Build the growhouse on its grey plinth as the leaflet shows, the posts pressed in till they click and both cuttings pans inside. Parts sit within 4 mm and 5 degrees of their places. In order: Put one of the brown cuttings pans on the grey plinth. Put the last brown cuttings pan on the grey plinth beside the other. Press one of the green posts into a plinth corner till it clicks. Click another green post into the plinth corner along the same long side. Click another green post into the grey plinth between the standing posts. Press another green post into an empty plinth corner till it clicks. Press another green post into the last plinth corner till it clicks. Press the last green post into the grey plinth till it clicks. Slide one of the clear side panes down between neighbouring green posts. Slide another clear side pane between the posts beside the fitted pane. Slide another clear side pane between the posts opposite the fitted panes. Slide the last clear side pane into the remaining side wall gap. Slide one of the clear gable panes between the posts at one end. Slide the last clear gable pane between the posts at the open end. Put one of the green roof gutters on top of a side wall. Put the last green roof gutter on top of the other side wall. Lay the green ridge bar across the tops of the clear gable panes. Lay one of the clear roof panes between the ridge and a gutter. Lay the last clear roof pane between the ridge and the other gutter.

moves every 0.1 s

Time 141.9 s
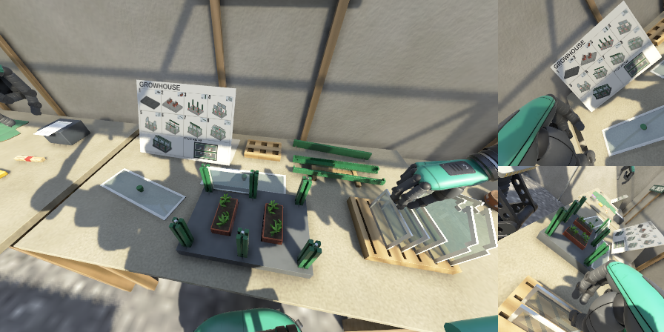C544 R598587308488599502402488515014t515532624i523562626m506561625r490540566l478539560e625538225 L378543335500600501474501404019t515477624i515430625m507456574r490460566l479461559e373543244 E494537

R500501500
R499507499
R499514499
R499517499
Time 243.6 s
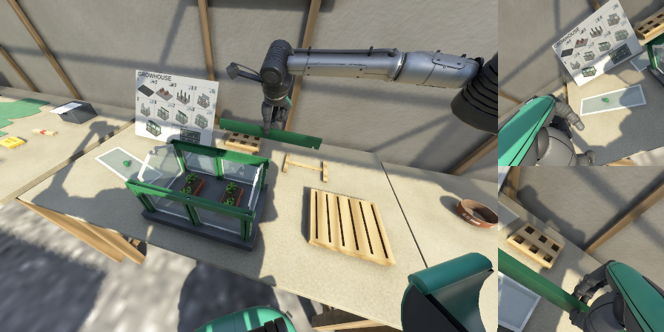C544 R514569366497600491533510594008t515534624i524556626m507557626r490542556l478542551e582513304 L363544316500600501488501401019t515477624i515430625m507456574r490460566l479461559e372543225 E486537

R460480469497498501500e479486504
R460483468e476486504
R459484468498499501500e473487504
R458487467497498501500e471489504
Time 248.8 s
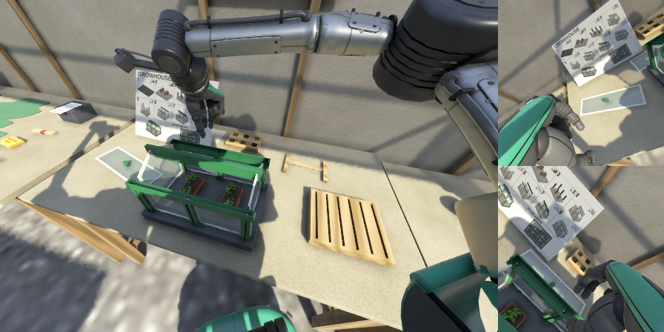C544 R471560354501600497506503600034t515523624i524572626m506571626r490540566l478539560e551505308 L363544316500600501488501401019t515477624i515430625m507456574r490460566l479461559e372543225 E486537

R503512543501481501500
R503521538502481501500
R501527533502481501500
R500533527501481501500
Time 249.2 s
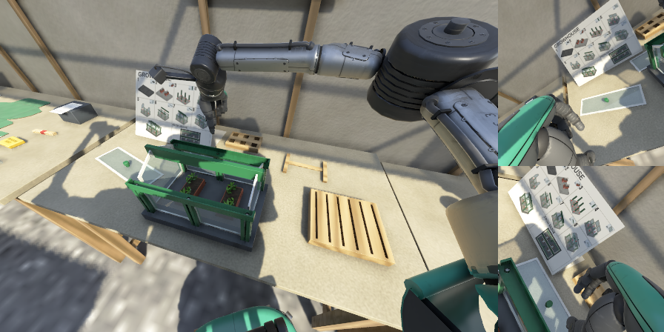C544 R472570369501600498479502598034t515523624i524572626m506571626r490540566l478539560e555513311 L363544316500600501488501401019t515477624i515430625m507456574r490460566l479461559e372543225 E486537

R500537522501481501500e506522505
R499540518501481501500e504522504
R499542514501481501500e501525505
R499546511501481501500e501528504
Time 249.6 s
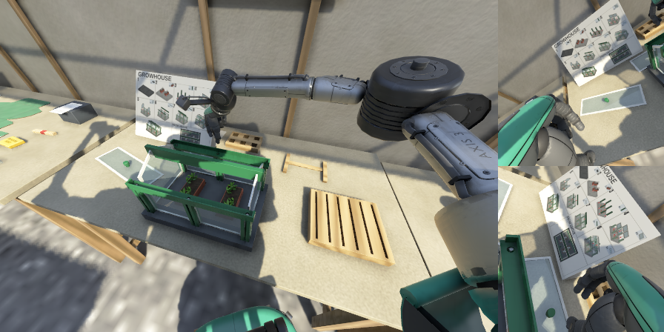C544 R472586377501600499452501588034t515523624i524572626m506571626r490540566l478539560e556523313 L363544316500600501488501401019t515477624i515430625m507456574r490460566l479461559e372543225 E486537

R499550507501482501500e500530503
R499551505501483501500e498530502
R499545503500486501500e497527500
R500534501500490501500
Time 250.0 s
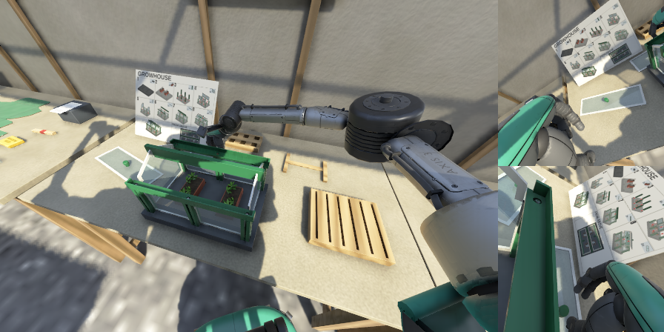C544 R472606379501600500434501575034t515523624i524572626m506571626r490540566l478539560e555535314 L363544316500600501488501401019t515477624i515430625m507456574r490460566l479461559e372543225 E486537

R500519500500494501500
R500508499
hold
hold
hold
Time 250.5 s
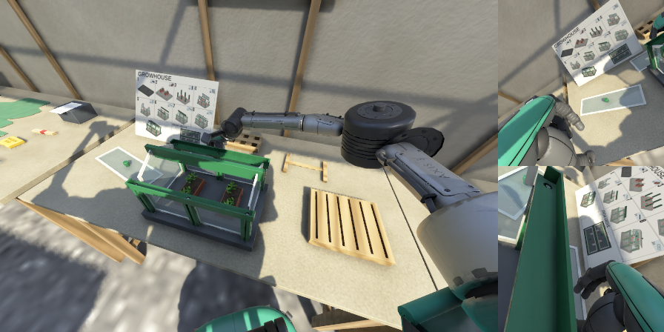C544 R472610379500600500431500573034t515523624i524572626m506571626r490540566l478539560e554539314 L363544316500600501488501401019t515477624i515430625m507456574r490460566l479461559e372543225 E486537

R500507499
R501514499
R501518499
R500516500
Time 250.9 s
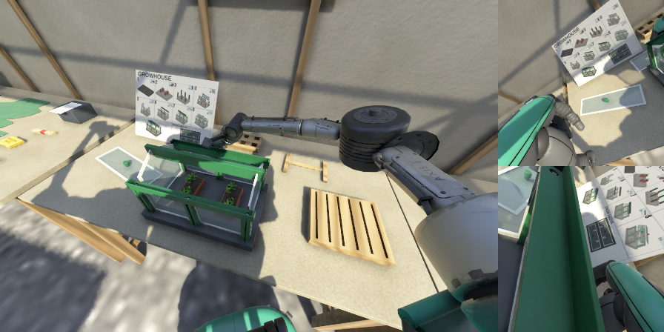C544 R472614379500600500431500573034t515523624i524572626m506571626r490540566l478539560e554541313 L363544316500600501488501401019t515477624i515430625m507456574r490460566l479461559e372543225 E486537

R500510500
hold
hold
Rt500503500i500495500m500497500
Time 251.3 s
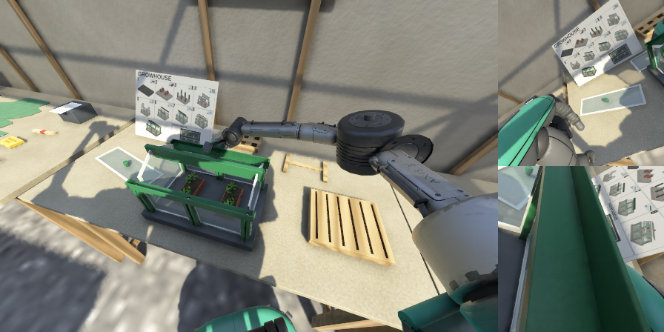C544 R472617379500600500431500573034t515523624i524571626m506571626r490540566l478539560e553543313 L363544316500600501488501401019t515477624i515430625m507456574r490460566l479461559e372543225 E486537

Rt500505500i500493500m500494500
Rt500505500i500493500
Rt500504500i500493499m500494499
Rt500504500i500493499m500494499
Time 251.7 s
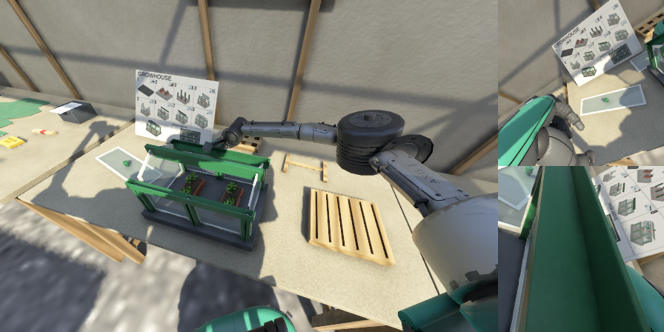C544 R472617379500600500431500573020t515528624i524562625m506564625r490540566l478539560e553543313 L363544316500600501488501401019t515477624i515430625m507456574r490460566l479461559e372543225 E486537

Rt500504500i500494500m500495500
Rt500504500i500495500m500496500
Rt500499500i500495500m500495500
Rt500503499i499498499m500499499
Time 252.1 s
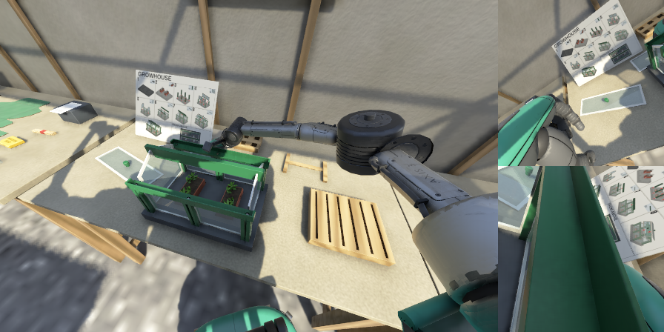C544 R472617379500600500431500573014t515529625i524557626m506559626r490540566l478539560e553543313 L363544316500600501488501401019t515477624i515430625m507456574r490460566l479461559e372543225 E486537

Rt501510497i499497498m500497498r500500498l501501498
Rt501516496i498496498m500496498r500500497
Rt501515496i499494498m500495498r500500497l501500497
Rm499494498r500500497l501500497
Ri499492497m499493497r500500497
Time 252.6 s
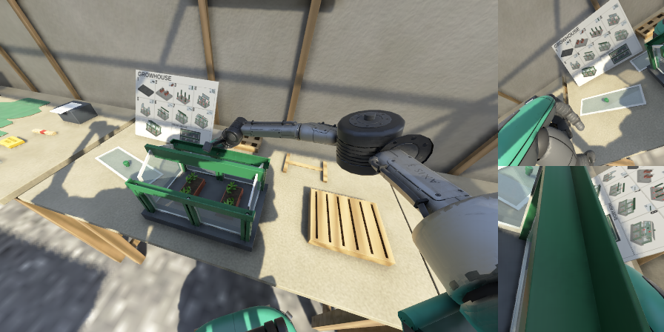C544 R472617379500600500431500573012t515532624i524558625m506560625r490540563l479539556e553543313 L363544316500600501488501401019t515477624i515430625m507456574r490460566l479461559e372543225 E486537

Rr500500497l500500498
Ri498493498r500500497l500500498
hold
R500498500r500501497l500501498
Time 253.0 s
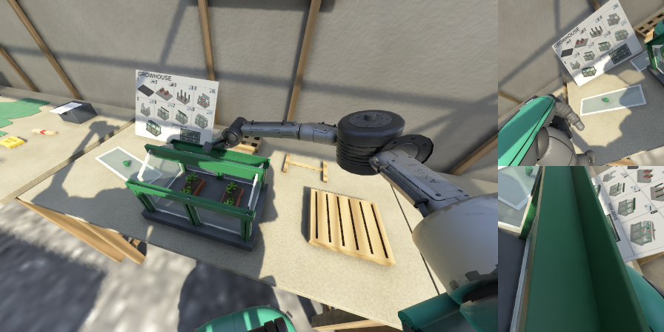C544 R472617379500600500431500573012t515532624i524557625m506560625r490540559l479540554e553543313 L363544316500600501488501401019t515477624i515430625m507456574r490460566l479461559e372543225 E486537

R500490500
R501479500499500501500
R506465501495500502500r500501499l500501499e509484501
R511454501490500502500
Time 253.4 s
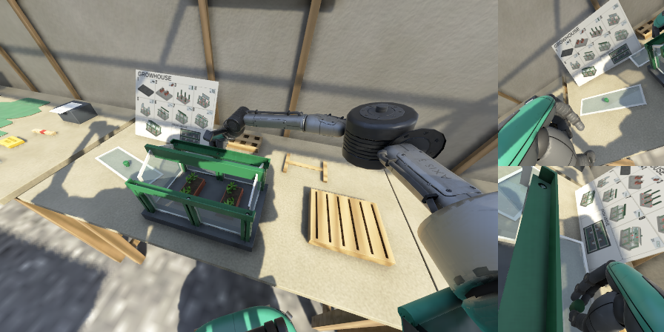C544 R473607379498600495431503573012t515532624i524557626m506560625r490541557l478541552e555539313 L363544316500600501488501401019t515477624i515430625m507456574r490460566l479461559e372543225 E486537

R517448500487500503500
R523448499484500504500r499501499l500501499
R526449497482500505500
R525450493481500506500
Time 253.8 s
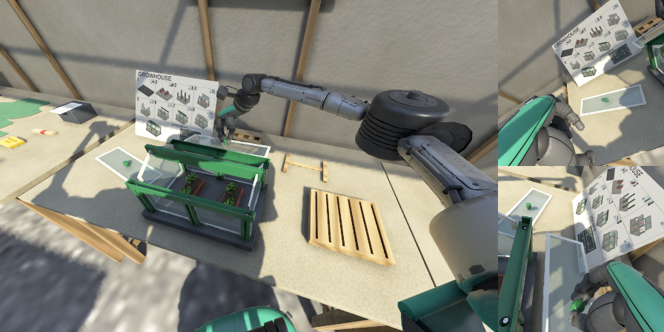C544 R482585377492596472431515571012t515532624i524557626m506560625r490542556l478542551e561534313 L363544316500600501488501401019t515477624i515430625m507456574r490460566l479461559e372543225 E486537

R522452486482500505500e511485498
R516453478482499505500e511484497
R504460468484499504500
R491470460486500504500
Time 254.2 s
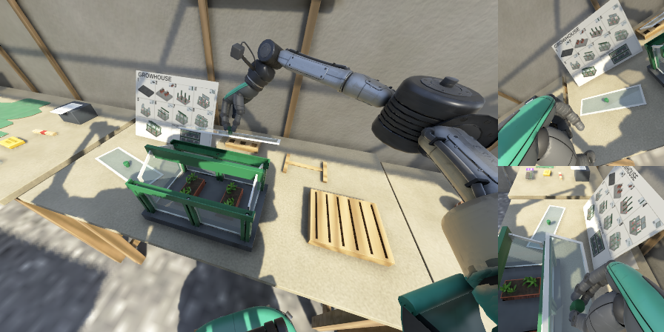C544 R486567366485586451429525566012t515532624i524557626m506560625r490542556l478542551e566529312 L363544316500600501488501401019t515477624i515430625m507456574r490460566l479461559e372543225 E486537

R479481457491500502500
R474491459495500501500
R477498468
R484502479e500496500
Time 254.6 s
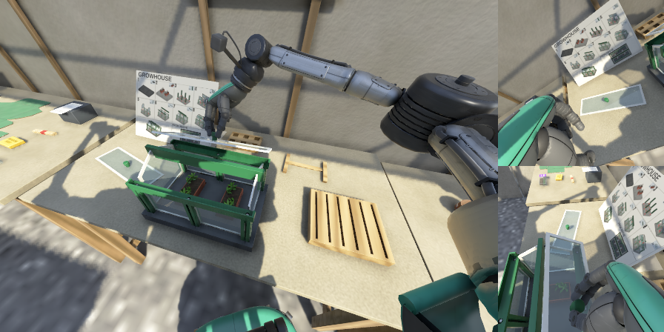C544 R476564350483582446429528564012t515532624i524557626m506560625r490542556l478542551e570527311 L363544316500600501488501401019t515477624i515430625m507456574r490460566l479461559e372543225 E486537

R492502490
hold
hold
hold
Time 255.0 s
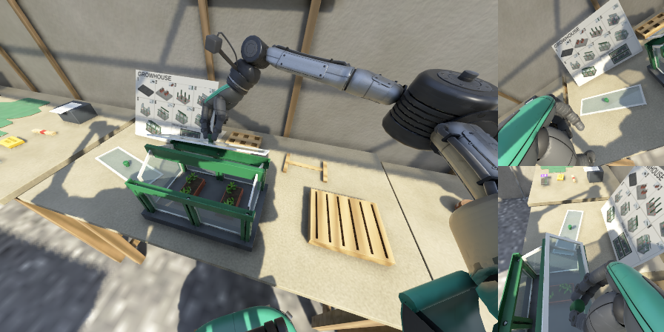C544 R475564349483582445429528564012t515532624i524557626m506560625r490542556l478542551e569526311 L363544316500600501488501401019t515477624i515430625m507456574r490460566l479461559e372543225 E486537

R500500499499501501500
R500500499498501501500
R501500500497501502500
R500500500497501502500
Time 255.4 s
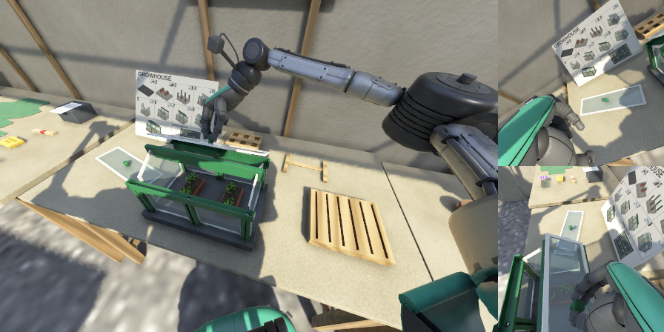C544 R475564349481580443429529564012t515532624i524557626m506560625r490542556l478542551e570527311 L363544316500600501488501401019t515477624i515430625m507456574r490460566l479461559e372543225 E486537

R501504500
R501508499
R501511499
R500511500
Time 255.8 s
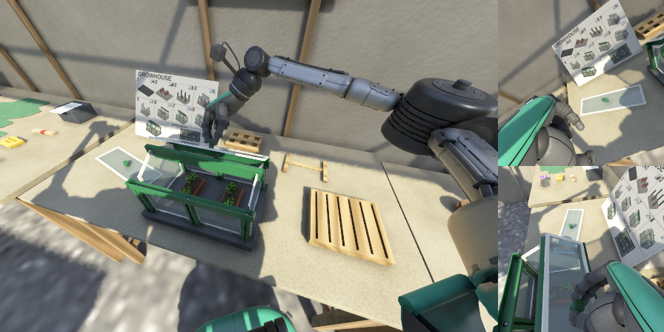C544 R475568348480579442429529564012t515532624i524557626m506560625r490542556l478542551e570529311 L363544316500600501488501401019t515477624i515430625m507456574r490460566l479461559e372543225 E486537

R500511500
R500510500501501500500
R500508499503501499500
R500505499505500499500
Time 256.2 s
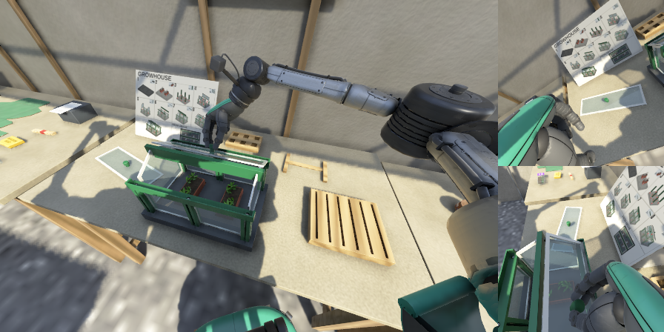C544 R475572348480581445430528566012t515532624i524557626m506560625r490542556l478542551e571531311 L363544316500600501488501401019t515477624i515430625m507456574r490460566l479461559e372543225 E486537

R500503498505499499500
R500503499505500499500
hold
R500500499
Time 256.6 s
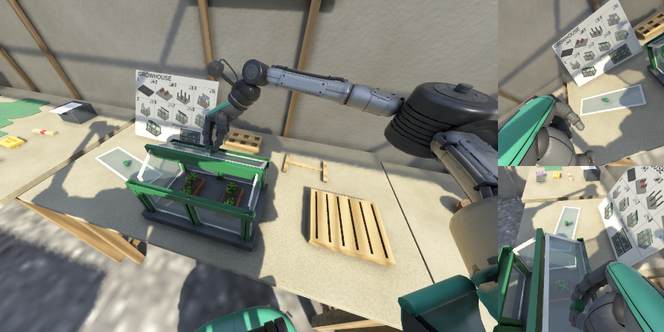C544 R475574348481584449430525567012t515532624i524557626m506560625r490542556l478542551e572530311 L363544316500600501488501401019t515477624i515430625m507456574r490460566l479461559e372543225 E486537

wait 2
Lt500501501i500498501m500500501
Lt500508502i501489503m499499512
Lt500520502i503478502m498486535
Lt500529499i506475499m498459546
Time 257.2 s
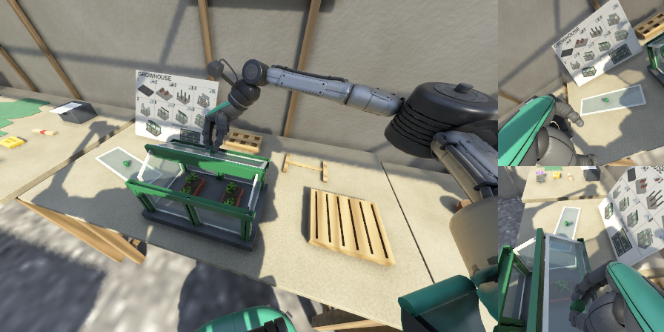C544 R475573348481584449430525567012t515532624i524557626m506560625r490542556l478542551e572530311 L363544316500600501488501401034t515486626i516417628m505455590r490460566l479461559e372543225 E486537

Lt500526496i506477496m500447536
Li505486497m502455516
Lt500507498m502473502
hold
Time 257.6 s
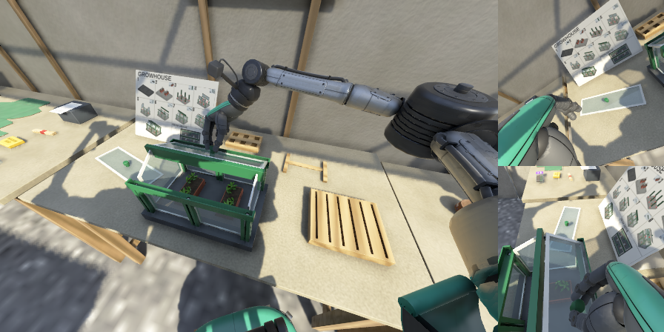C544 R475573348481584449430525567012t515532624i524557626m506559625r490542556l478542551e572530311 L363544316500600501488501401096t515511623i523394624m506399626r490460566l479461559e372543225 E486537

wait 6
Ri499493497m500495498r500501500
hold
hold
Rt501509498i499495499m500496499 L501504507t500491501i500507501m500504500
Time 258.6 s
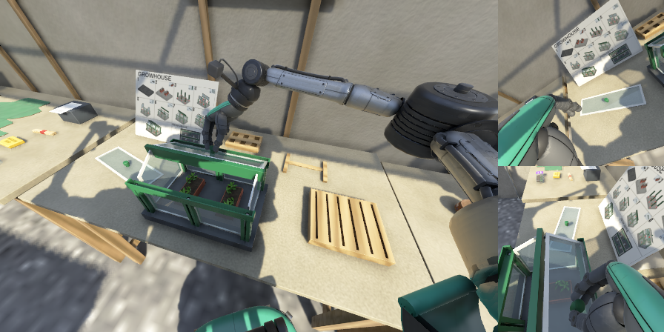C544 R475574348481584449430525567012t515532624i524557625m506560625r490543556l478542551e572530311 L363544317500600501488501401096t515512623i523395624m506394625r490460566l479461559e372543225 E486537

R500499500t500502500i499499500m500499500 L502510516t500486501i500512501m500510500
R501493504t500499500i500501500m500501500 L504520527500498500500t500485501i500514500m500512500
R505486508501500499500t500499500i500501500m500501500 L505529535500495500500t500487500i501511500m500512500
R518481511502501499500t500498500i500502500m500502500 L506534540500492500500t500487500i501512500m500512500
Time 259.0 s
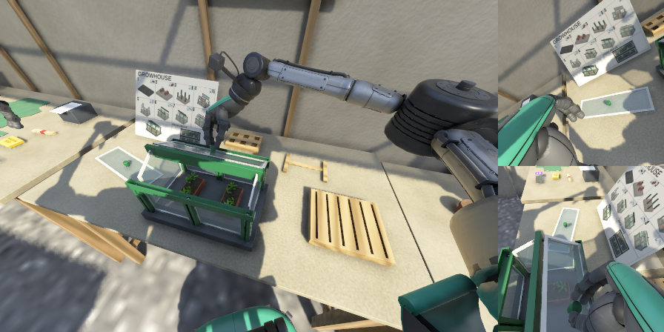C544 R477570350482585450430525567015t515530624i524559626m506561625r490543556l478542551e572529311 L365554329501600500493500400069t515493624i524412625m506408625r490460566l479461559e374547232 E486537

R533481511504501499500t500498500i500503500m500502500r500499500e522491492 L506535541500490501500t500486500i500513500m500512500
R544482510505501498500t500492500i500511500m500508500r500500503l500500503e531490487 L509536540501489501500t500487500i500512500m500512500
R550483509506502498500i500511500m500509500r500498506l500499504e532491486 L510537540501488501500t500491500i500511500m500512500
R551484509507502497500r500499504l501497506 L511538538500486500500t500498500i500505500m500511500
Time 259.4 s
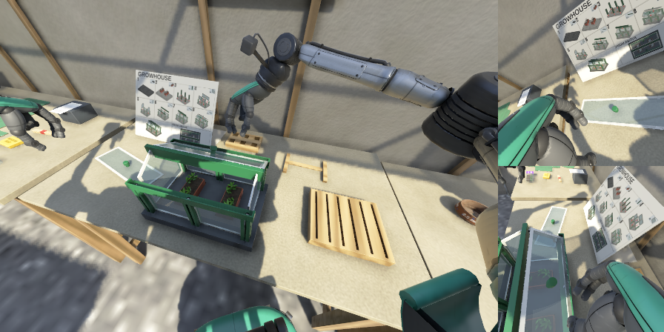C544 R495563355483589457433521571031t514523625i524569626m506569625r490541560l478541554e583526306 L369570346500600500510500400039t515479624i524427625m506424625r490460566l479461559e379552243 E486537

R551484509508502497500r500497504l501498503 L513540537500486501500t500498500i500503500m500505500
R551485509508502496500r500498503l500500502 L513542535501486501500i500502500
R551485509509503496500r500499503l500500502 L512543533501487501500t501483496i499510498m500506498r500500498l500500499
R551486508509503496500e527498479 L511544532501487501500t500498500i500501500m500502500r500500501l500500501
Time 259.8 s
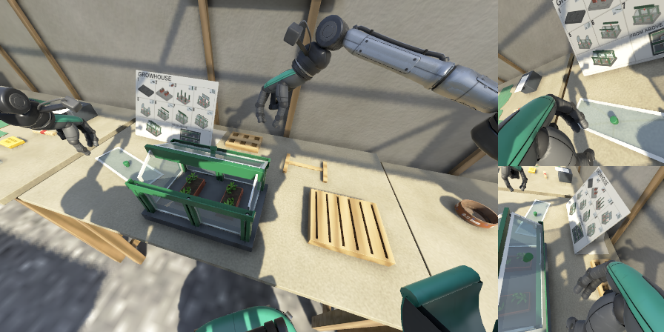C544 R518556359486594470437515576034t514522624i524571626m506571625r490539564l478540558e596525298 L374588361500600500529500404024t515471623i523433624m506430624r490460565l479461559e387557254 E486537

R551487508509502496500e525497477 L510544532501487501500t500503500i500498500r500500501
R552488508509502495500r500501501l501500501 L509543530501489500500t500508502m500498501r500500501l500500501
R552487508509503495500r500501501 L508539528501491500500
R552490507508503495500 L506534520500493501500
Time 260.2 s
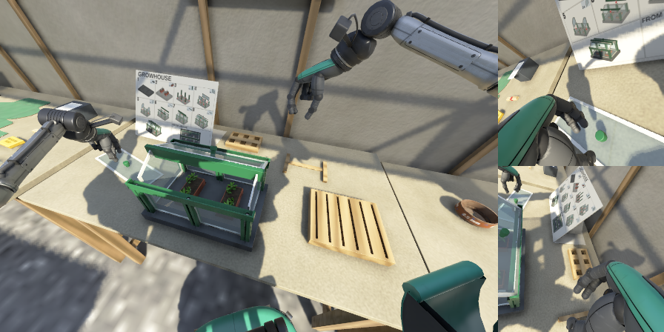C544 R540552363492598483441508580034t514522624i524571626m506571625r490540565l479540559e606525288 L378606373500600499543499410034t515478625i524429625m506429625r490460566l479461560e399560265 E486537

R551489507508502496500r500500501l500499501 L503522513501495501500
R552490507508502496500 L500511506
R552490507508502496500
R549490507506502496500 L500500500
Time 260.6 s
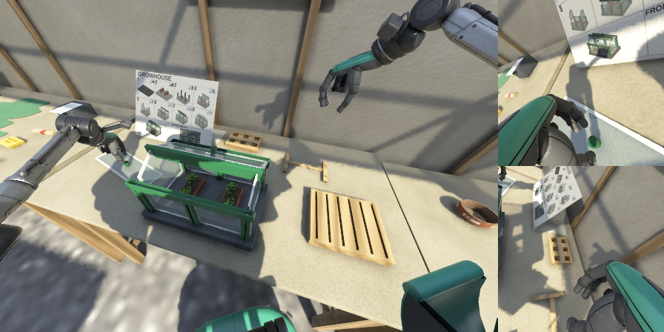C544 R562547366497600495444502582034t514522624i524571626m506571625r490540566l478539560e613527280 L379610375500600500546500411034t515478625i524429625m506429625r490460566l479461560e403560269 E486537

R546491507505502497500
R536494506504502498500
R524496504503501498500
R511498502
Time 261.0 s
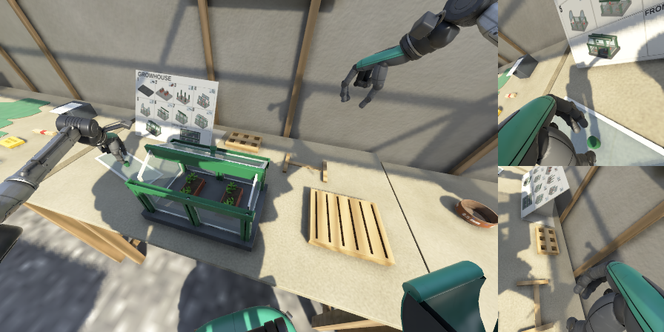C544 R576545368500600500445500584034t514522624i524571626m506571625r490540566l478539560e615528276 L379610375500600500546500411034t515478625i524429625m506429625r490460566l479461560e403560269 E486537

hold
R500499500
hold
L500501500
L499507500499500500500
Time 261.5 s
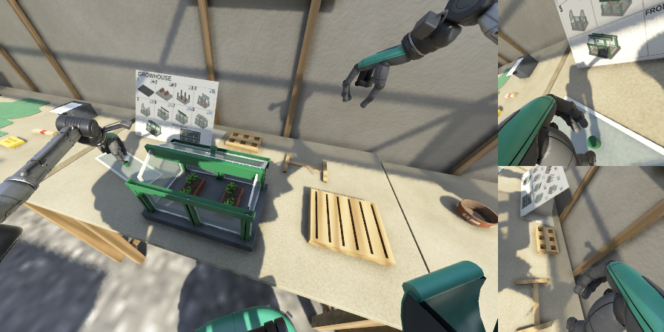C544 R577545368500600500445500584034t514522624i524571626m506571625r490540566l478539560e616528276 L379610375500600500546500411034t515478625i524429625m506429625r490460566l479461560e403560269 E486537

L499513501
L499516501
L500516500
L500510500
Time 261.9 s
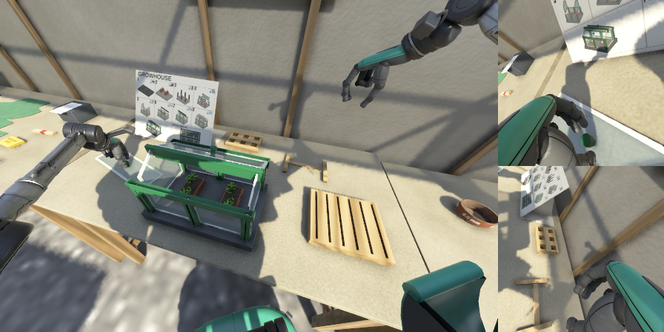C544 R577545368500600500445500584034t514522624i524571626m506571625r490540566l478539560e615528276 L378616376500600499546499411034t515478625i524429625m506429625r490460566l479461560e406560271 E486537

hold
hold
Lt500495500i500502500m500503500
Lt500493500i500504500m500505500
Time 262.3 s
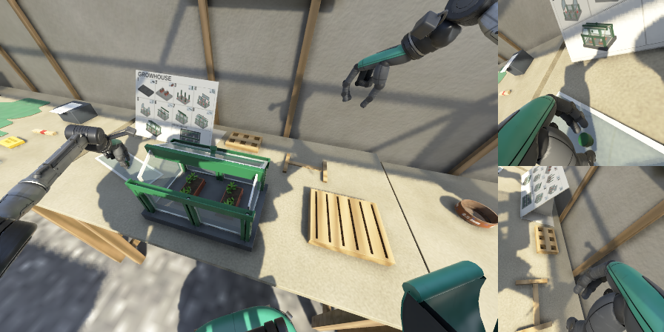C544 R577545368500600500445500584034t514522624i524571626m506571625r490540566l478539560e615528276 L378617376500600499546500411030t515476625i524430625m506430625r490460566l479461560e407560271 E486537

Lt500493500m500505500
Lt500494500i500504500m500505500
Lt500495500i500504500m500505500
Lt500495500i500504500m500505500
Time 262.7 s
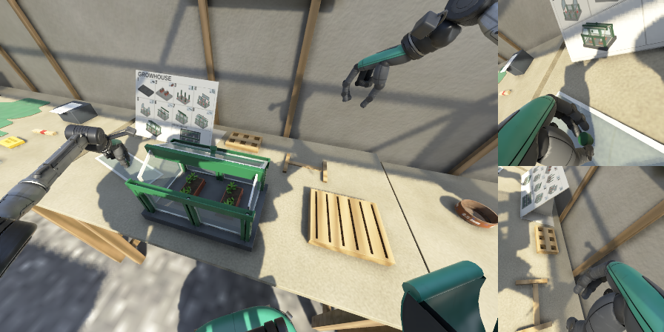C544 R577545368500600500445500584034t514522624i524571626m506571625r490540566l478539560e615528276 L378617376500600499546500411017t515469625i524435625m506437625r490460566l479461560e407560271 E486537

Lt500500499i500504500m500505500
Li500504500m500505500
Li500504501m500500499
Li500504500
